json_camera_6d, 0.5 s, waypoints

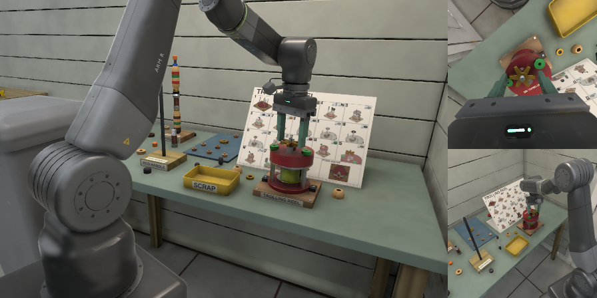R 182 -26 833, -1 94 33, -59 -28 76, 64. Base. Camera 417, 2 -94 -33
{"arm": {"position": [0.182, -0.026, 0.833], "rotation": [-0.810, 0.185, -0.556, -0.586, -0.278, 0.761], "gripper": 0.064}, "base": [0.000, 0.000, 0.000]}

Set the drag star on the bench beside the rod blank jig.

{"arm": {"position": [0.181, -0.026, 0.833], "rotation": [-1.000, -0.022, 0.022, 0.028, -0.330, 0.943], "gripper": 0.064}, "base": [0.000, 0.000, 0.000]}
